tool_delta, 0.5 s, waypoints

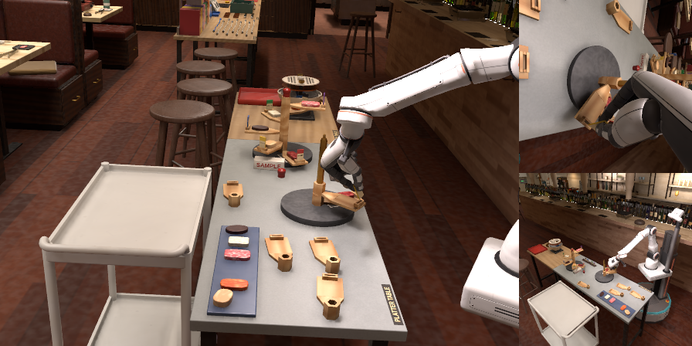R 311 663 1511, 57 79 21, -68 32 66, 0, tips 21 57 176, 23 76 178, 9 64 89, -14 61 79, -31 59 72. Base. Camera 789, 2 39 92, 100 -5 0

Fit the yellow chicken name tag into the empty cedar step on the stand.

R506503507492502506500t502518493i503481492m500499500r500500500l501500500 B500500500
